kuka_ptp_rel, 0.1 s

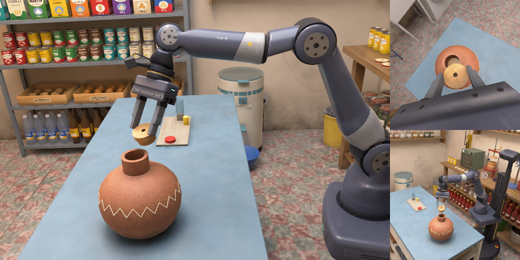R joints -13 38 45 -155 -78 -54, 631 230 1061, 21 48 -85, 91 -41 0, 55. Torso joints 376. Base. Camera 266 938 1426, 28 -86 -44, -96 -29 -5

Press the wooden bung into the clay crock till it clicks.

PTP_REL {A1 -0.94, A2 1.08, A3 -1.36, A4 -0.34, A5 0.13, A6 0.99}
GRIP(45.0)
